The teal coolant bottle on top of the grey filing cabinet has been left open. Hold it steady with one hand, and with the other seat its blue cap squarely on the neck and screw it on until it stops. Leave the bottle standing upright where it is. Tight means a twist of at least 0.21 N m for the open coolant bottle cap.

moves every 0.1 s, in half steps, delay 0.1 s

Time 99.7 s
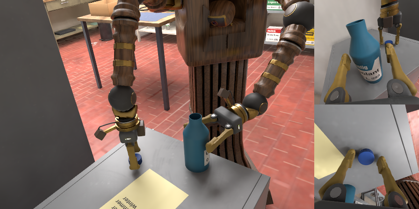C530 R468632393500600501496499600052e480513438 L512610384412514455454500589084e602549449

R499504504498500500460 L492496503500498500477
R499500504500500500460 L499496506
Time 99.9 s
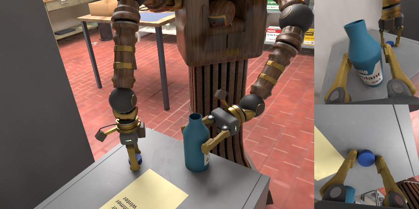C530 R468632393500600500496500600043e479514438 L511610384412513454454500589074e600550450

R499500504500500500460
R499500504500500500490
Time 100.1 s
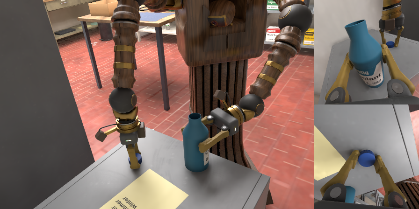C530 R468632393500600500496500600039e479514438 L511610384412513454454500589067e600550450

R500496504500498500490
R500478504500494500490
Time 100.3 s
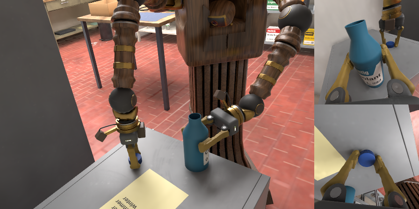C530 R468633393500600500496500600039e479514438 L511610384412513454454500589067e600550450

R502452504500488500500
R506410501500474500500
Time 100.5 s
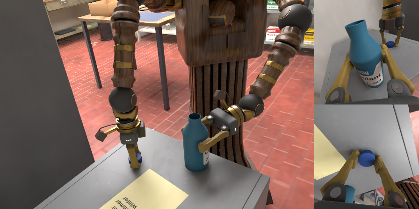C530 R468630393500600500493500600039e479512438 L511610384412513454454500589067e600550450

R514376500500460500500e514432518
R526354499500444500500e519420526
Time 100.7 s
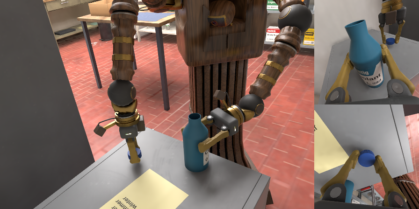C530 R469622392500600500485500599039e479505440 L511610383412513454454500589067e600550450

R540348497502436500500
R554350495502428500500
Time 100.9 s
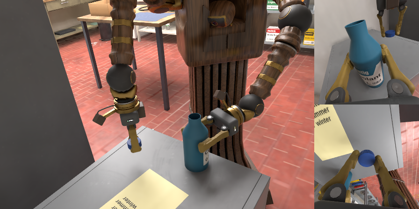C530 R471610392500600500469500595039e481496444 L511610384412513454454500589067e600550450

R568356494502424500500
R586366491500420500500
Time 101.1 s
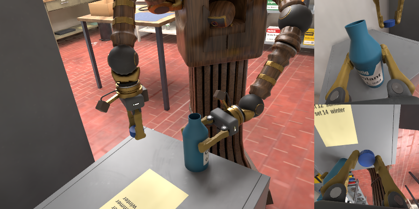C530 R476599391500600500450500587039e482488448 L511610384412513454454500589067e600550450

R599378490500420500500
R617394485500422500500
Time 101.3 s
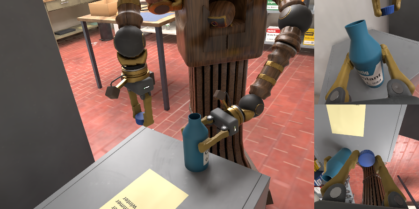C530 R483589390500600500433500574039e484483452 L511610384412513454454500589067e600550450

R629414484500424500500
R641442480500430500500e569520475
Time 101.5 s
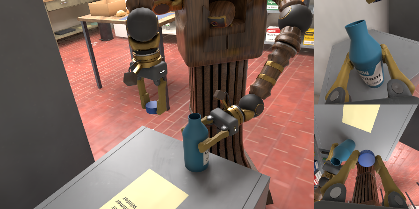C530 R493581389500600500419500558039e488480453 L511610384412513454454500589067e600550450

R643472482500438500500
R617506485500454500500
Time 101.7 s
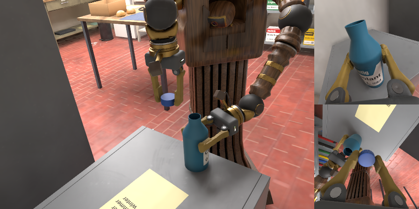C530 R501578387499600500411499546039e490479454 L511610384412513454454500589067e600550450

R584532492500468498500
R544542498500482498500
